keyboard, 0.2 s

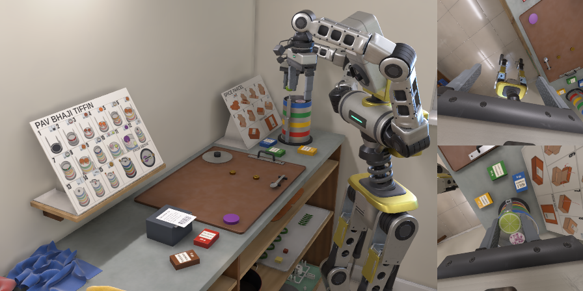R 338 640 2260, -8 99 -10, -75 0 66, 40. L 248 421 1455, 0 100 0, -26 0 97, 110. Base. Camera 928, 0 38 92, 100 0 0

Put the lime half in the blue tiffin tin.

R> d21 f1 w18 q1 x2
